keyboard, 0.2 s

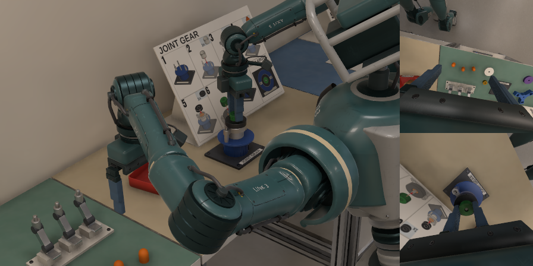R 62 841 1557, 0 100 0, 38 0 -92, 29. L -135 713 1026, 0 100 0, -65 0 -76, 110. Base. Camera 964, -2 50 87, 100 4 0

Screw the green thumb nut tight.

R> z11
